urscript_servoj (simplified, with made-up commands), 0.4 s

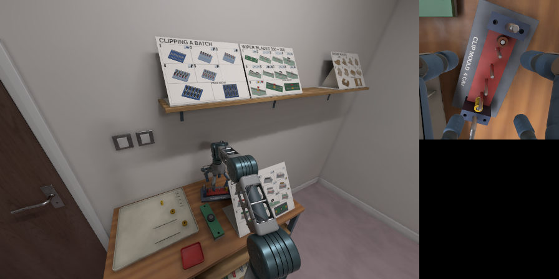R joints 62 -51 48 62 0 70 35, 630 -239 921, 0 0 -100, 70 -72 0, 106, tips 0 -63 157, 63 0 157, 0 63 157, -63 0 157. Torso joints 587. Base. Camera 22 121 1590, 80 -40 -45, -45 -89 0
servoj([1.0773, -0.8907, 0.8399, 1.0810, 0.0001, 1.2250, 0.6127])
rq_move(86)
set_thumb([0.000, -0.063, 0.157])
set_index([0.063, 0.000, 0.157])
set_middle([0.000, 0.063, 0.157])
set_ring([-0.063, 0.000, 0.157])
set_torso([0.587])
set_base([0.000, 0.000, 0.0000])

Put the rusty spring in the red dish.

servoj([1.0853, -0.8940, 0.8648, 1.0992, 0.0093, 1.1774, 0.6012])
rq_move(87)
set_ring([-0.062, 0.000, 0.157])
set_base([0.000, 0.000, 0.0004])
